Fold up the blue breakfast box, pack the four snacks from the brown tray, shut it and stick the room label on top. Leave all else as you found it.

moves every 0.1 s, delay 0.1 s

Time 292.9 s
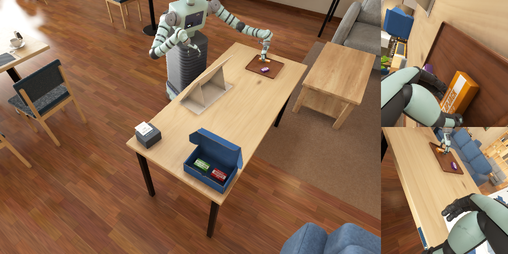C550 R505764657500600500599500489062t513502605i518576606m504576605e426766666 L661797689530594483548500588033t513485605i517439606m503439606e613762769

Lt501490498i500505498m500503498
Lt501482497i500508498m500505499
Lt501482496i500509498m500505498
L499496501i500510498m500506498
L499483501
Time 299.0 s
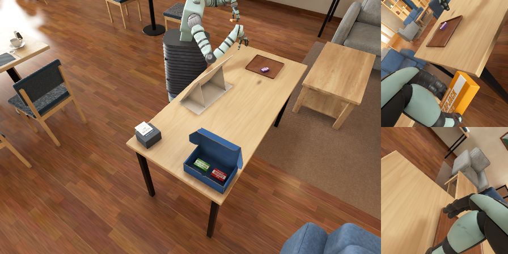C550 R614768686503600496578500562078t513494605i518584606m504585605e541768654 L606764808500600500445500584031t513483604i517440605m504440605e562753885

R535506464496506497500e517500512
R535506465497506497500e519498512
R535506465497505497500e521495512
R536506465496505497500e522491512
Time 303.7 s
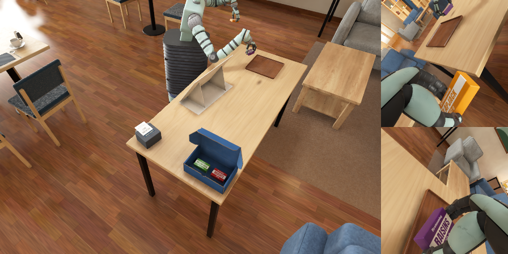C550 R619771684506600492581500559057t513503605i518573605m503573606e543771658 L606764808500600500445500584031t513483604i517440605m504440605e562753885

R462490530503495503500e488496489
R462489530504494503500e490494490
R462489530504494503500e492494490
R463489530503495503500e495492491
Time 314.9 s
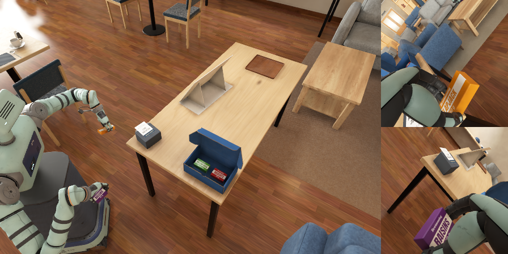C550 R400764360500600500549500587057t513503605i518573605m503573605e362768291 L381764462500600500423500563031t514484604i517440605m502440605e315753521

Lt500484497 B534447537
B536445538
B537443539
B537441540
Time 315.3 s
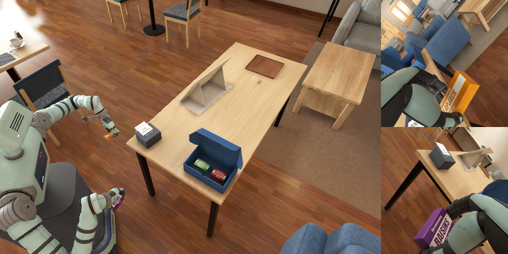C550 R420764354501600500540500592057t513503605i518573605m503573605e394768280 L390764453500600500417500555031t514484604i517440605m502440605e320753503

B538440542
B539440542
B539439542
B540439542
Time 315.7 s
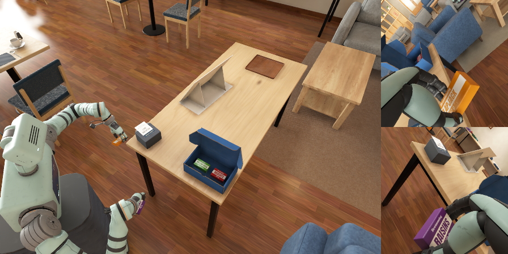C550 R446764349500600500528500596057t513503605i518573605m503573605e430768272 L404764443500600500410500544031t514484604i517440605m502440605e328753484

B540439543
Lt500483496i500510498m501505499 B540439543
B539439542
Rt499517499m501494499 B539440542
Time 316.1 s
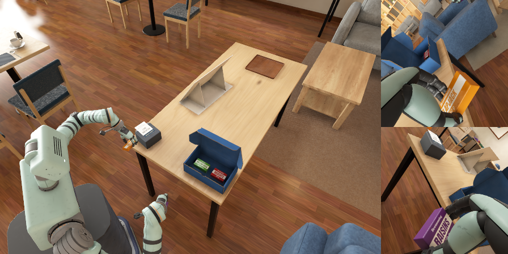C550 R474764348500600500515500599057t513503605i518573605m503573605e468768270 L419764436500600500405500531031t513484604i518440605m503440605e339753465

B538441541
B537442540
B536444539
B535445538
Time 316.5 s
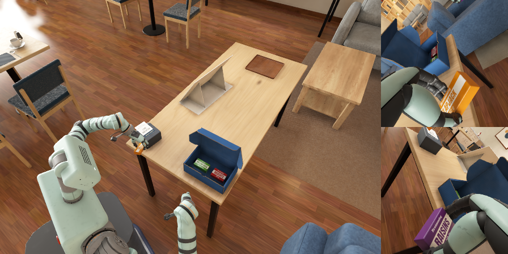C550 R500764350500600500502500600057t512503605i518573605m504573605e503767272 L435764430500600500402500519031t513483604i518440605m503440606e350753450

B534447536
B533450535
B531452534
Rt502517499m500493499 B529454532
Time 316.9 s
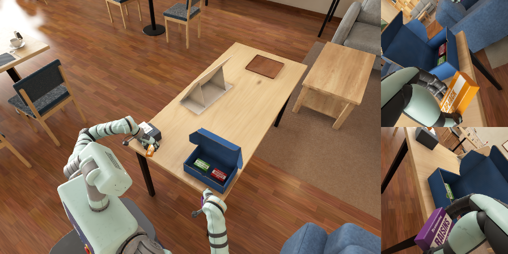C550 R525764355500600500490500599057t512503605i518573605m504573605e534767277 L451764427500600500400500507031t513483604i518440605m503440606e363753437

B527457529
B525460527
B523463525
B520467523
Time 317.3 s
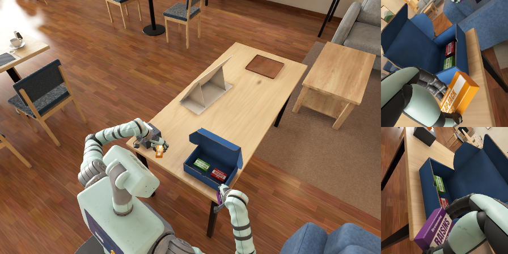C550 R542764361500600500481500598057t513503605i518573605m504573605e558767284 L462764426500600500400500498031t513483604i518440605m503440606e373753429

B518471521
B516474518
B514477515
B512481513
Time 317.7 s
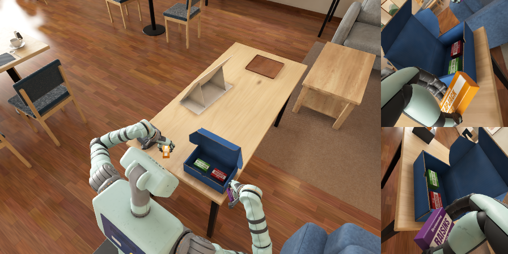C550 R552764365500600500476500597057t513503605i518573605m504573605e573767289 L468764425500600500400500493031t513483604i518440605m503440606e380753423

B509486510
B506490507
B504493504
hold
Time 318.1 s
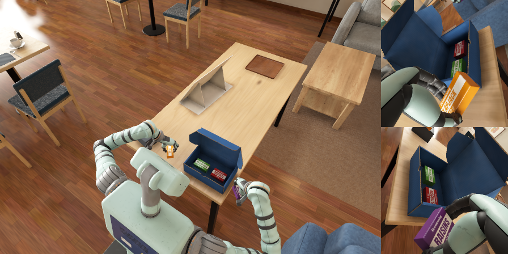C550 R557764367500600500473500596057t513503605i518573605m504573605e579767292 L472764426500600500401500490031t513483604i518440605m503440606e384753421

hold
hold
L512501499503493501500
L526504498505486503500
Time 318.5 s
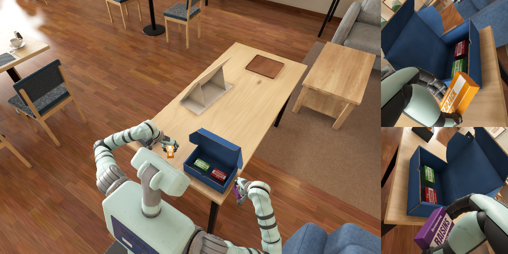C550 R557764367501600500473500596057t513503605i518573605m504573605e580767292 L474765426499600502401499485031t513483604i518440605m503440606e386753423

L532505497506483504500
L532505497506483503500e542498516
L531504496506483503500e545499513
L530504496507483503500e547496512
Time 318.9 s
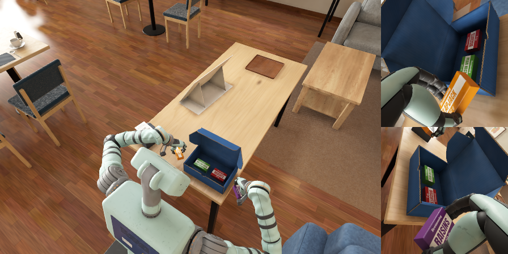C550 R558764367500600500473500596057t513503605i518573605m504573605e579767292 L488768425491599509408495460031t513483604i518440605m503440606e404750430

L530504497507483503500
L531505497506483503500
L531505497507484503500
L531505497507484503500
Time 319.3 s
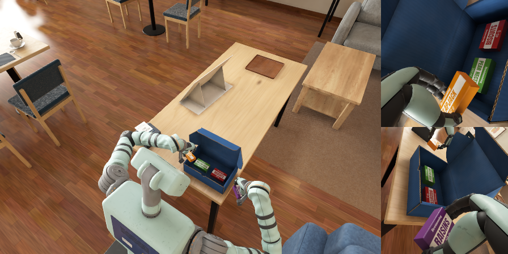C550 R557764367500600500473500596057t513503605i518573605m504573605e580767292 L500770424484598515420496440031t513483604i518440605m503440606e425746433

L530504497506483503500
L529505497506484503500
L525510498506486502500e539498489
L519517498504489501500
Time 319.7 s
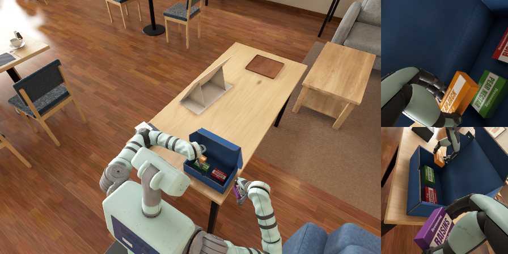C550 R558764367500600500473500596057t513503605i518573605m504573605e580767292 L514775424473595519439499421031t513483604i518440605m503440606e444742430

L509527498502495501500
L501533499501499500500
L498528499
L498519499t501488498i500508499m500505499
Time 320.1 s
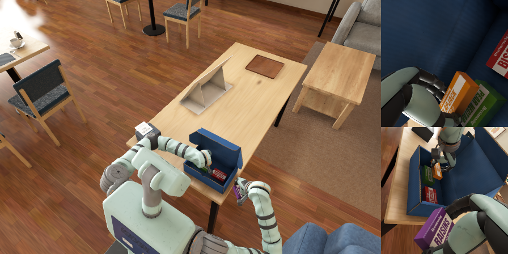C550 R558764367500600500473500596057t513503605i518573605m504573605e580767292 L517786423471594519443500418031t513483604i518440605m503440606e447750426

L499509499t500496500i500503500m500502500
L499502499t500501500i500499500m500499500
Lt500501500
Lt500501500i500498500m500498500
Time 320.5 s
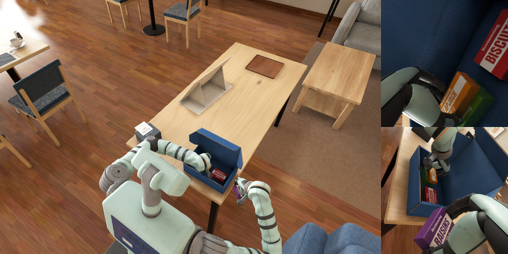C550 R558764367500600500473500596057t513503605i518573605m504573605e579767292 L517790423472594520443500418035t513486605i518438606m503438606e447751425

Lt500502500i500497500m500497500
Lt500505500i500494500m500493500
hold
Lt500502500
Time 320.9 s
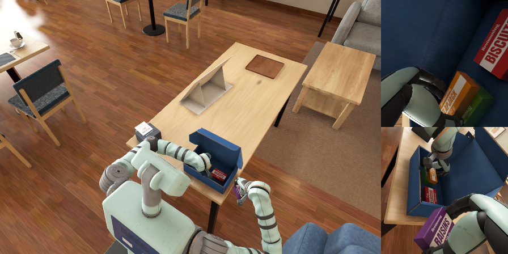C550 R558764367500600500473500596057t513503605i518573605m504573605e579767292 L517790423472594520443500418045t512490605i518433606m503432606e447751425

Lm500499499
hold
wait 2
R493501512500508498500 L499479499
R487504524500515497500 L497462500
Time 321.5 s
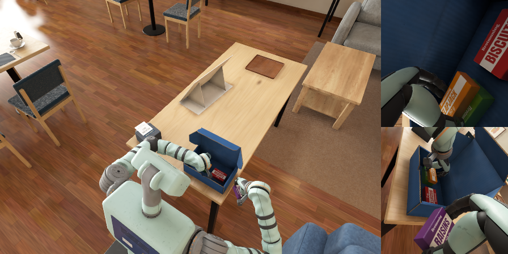C550 R557765369501600500478500598057t513503605i518573605m504573605e580767294 L517787423472594520443500418045t512490605i518432606m503432605e447749426

R484504528500517496500e498498532 L490465501498504499500
R484504529500518496500e497497535 L482473501496509498500
R484504529500518496500e496495535 L474481501495512497500
R484504528500517496500e494495536 L470487501495515497500
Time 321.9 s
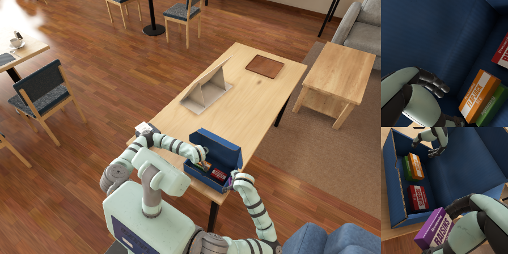C550 R550768384507600497508502600057t513503605i518573605m504573605e579765308 L508774424479596518431498428045t512490605i518432606m503432605e438745431

R484504528500517497500e492494537 L468490501494516497500
R484505528500518497500e490493538 L468490501494517497500
R485504528500518496500e487492538 L469490501494517497500
R485504528500518496500 L469491502494516497500
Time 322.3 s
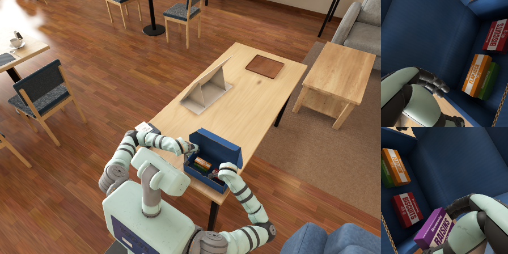C550 R544771397511599493535502594057t513503605i518573605m504573605e575761325 L495770425488598514415496448045t512490605i518432606m503432605e417748432

R485504528500517496500 L468490502494516496500
R485506527500516496500e484486534 L468490501493517496500e453505489
R488513520501513497500e488490523 L469490501494517497500e457504487
R493522512501508498500e490503510 L470491502494517497500e460502485
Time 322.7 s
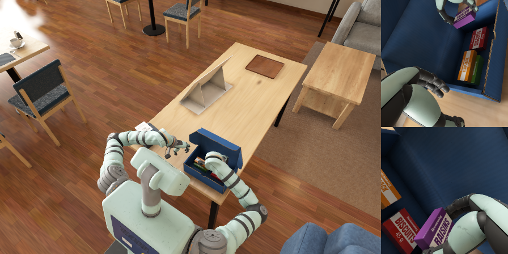C550 R539777407515598490555500584057t513503605i518573605m504573605e569756339 L481766426496600507404498472045t512490605i518432606m503432605e396749428

R497530505501504500500 L470491501494517497500e463500484
R499533500 L473491501494515497500e469500485
R499528498 L484493500496509498500
R499519498t500513500i500492500m500495500
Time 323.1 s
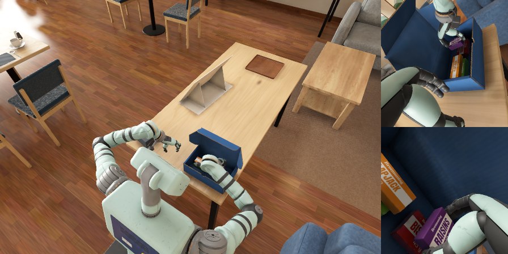C550 R539790408514598490557500582057t513503605i518573605m504573605e566762337 L472764426501600500401501490045t512490605i518432606m503432605e382749422

R500509498t500504500i500497500m500498500
Rt500499500i500501500m500501500 L500499499
Rt500499500i500501500m500501500
R500498499t500499500i500502500m500502500
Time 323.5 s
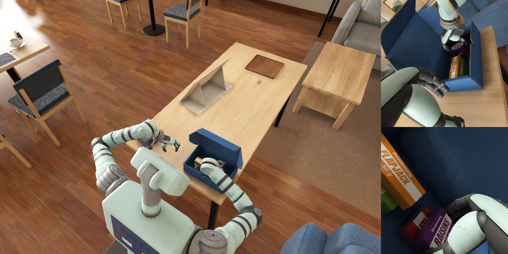C550 R539792408514599490557500582060t513501604i518574605m504574605e566763336 L472764426500600500401500490045t512490605i518432606m503432605e382749422

Rt500498500i500503500m500503500
Rt500495500i500506500m500507500
Rt500496500m500506500
Rt500499500
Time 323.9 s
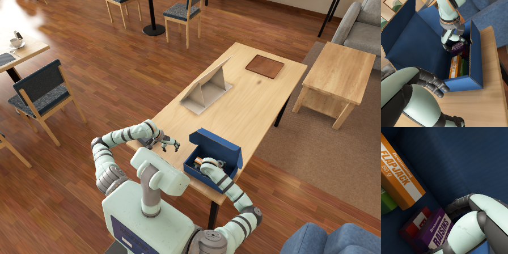C550 R539792408514599490557500582070t513497604i518580606m504580606e566763336 L472764426500600500401500490045t512490605i518432606m503432605e382749422

hold
Ri500501500
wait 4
R501498498 L501499499
hold
L501499498
R500499498
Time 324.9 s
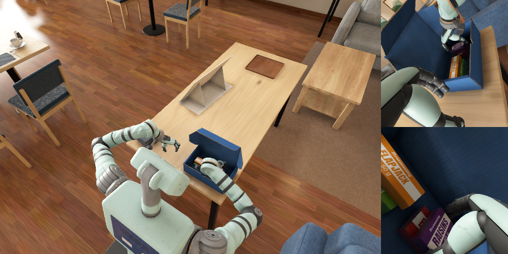C550 R539792408514599490557500582071t513498604i518581606m504581605e566763336 L473764426500600500401500490045t512490605i518432606m503432605e382749422

hold
R500495499 L500497500500500499500t500503500i500497500m500498500
R500479499 L501493509497500493500t500507500i500492500m500493500
R501464498 L502489519494500486500t500507500
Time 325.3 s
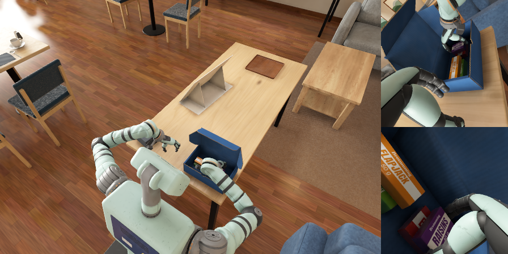C550 R539788408514599491557500582071t513498604i518581606m504581605e567762337 L473763428505600498401505490050t512492605i518429606m503429605e382750421

R502463493500497500500 L502487523494500483500
R505468487500493501500 L501487523494500483500
R510478479500488502500 L502488523494500483500e509525492
R513486473500484503500 L503488523494500483500e513524493
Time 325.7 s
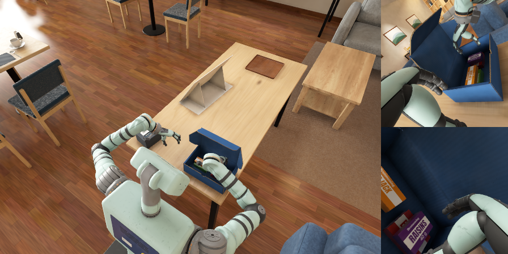C550 R541776404514599492550500587071t513498604i518581606m504581605e572757334 L474758437527596488404526489059t512497605i518425606m503425605e382760417

R514490471500482504500 L503488522494500483500e514520495
R514490471500482504500 L503488522494500483500e516518497
R514490471500483503500 L503488522493499483500e518516499
R514490472500483503500 L504488522493499484500e521513500
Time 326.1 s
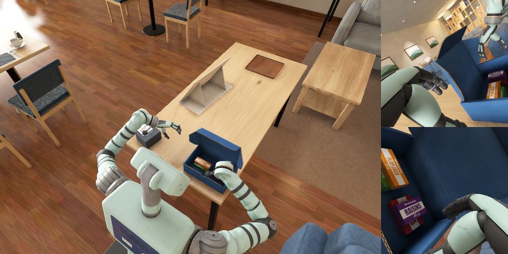C550 R547771391510599497522501598071t513498604i518581606m504581605e580759317 L477752449554581477416551484060t512497605i518425606m503425605e389768415

R514490471500482504500 L513491521493501487500
R514490471500482504500 L525494518493501491500
R514491471500482504500 L538497515492502495500
R514490471500482504500t500503500i500498500m500498500e503502466 L547499514491503498500
